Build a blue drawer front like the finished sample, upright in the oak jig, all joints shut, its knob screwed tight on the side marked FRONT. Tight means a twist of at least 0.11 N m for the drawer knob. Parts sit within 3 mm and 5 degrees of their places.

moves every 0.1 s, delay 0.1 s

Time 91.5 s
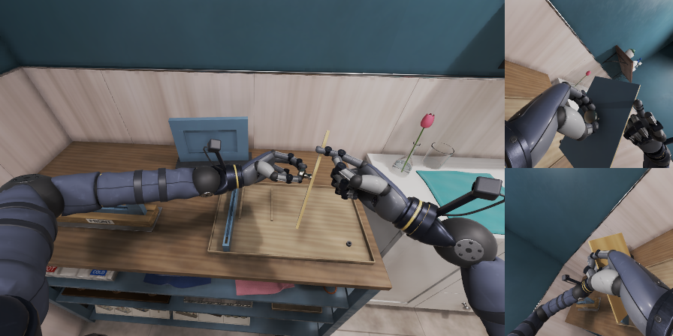C543 R533573326400496504504499600000t533578594i529610622m505540564r490538559l478538555e610615236 L526592346592500460460500408022t514474624i523438625m506436625r490457556l478459551e400580315 E516543

R517521543
R514532537
R512541529
R507547519
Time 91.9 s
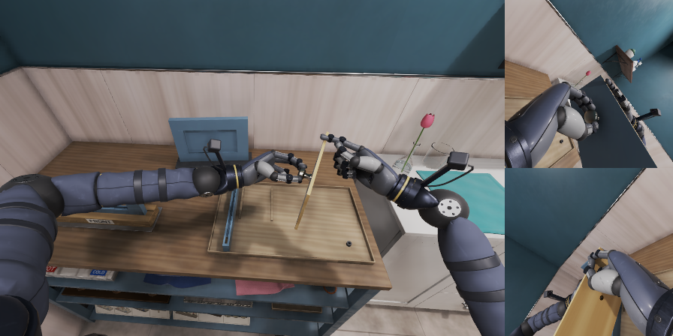C543 R540582345400496504504500600000t533578594i529610621m505540564r490538559l478538555e603617247 L526592346592500460460500408022t514474624i523438625m506436625r490457556l478459551e400580314 E516543

R502551508
R496551496
R492549486
R488544476
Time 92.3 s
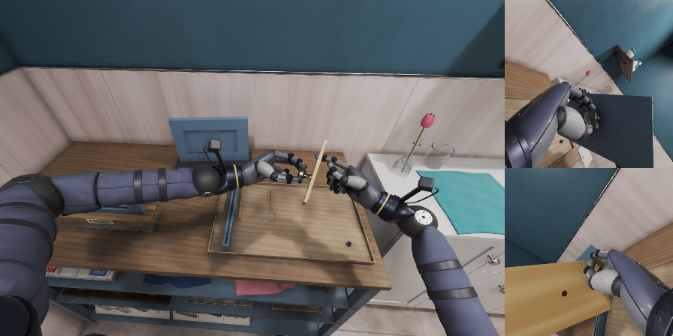C543 R541603349400496504504500600000t533578594i529610621m505540564r490538559l478538555e594624245 L526592346591500460460500409022t514474624i523438625m506436625r490457556l478459551e400580314 E516543

R485537467
R481526459
R480516455
R480503453i500499500
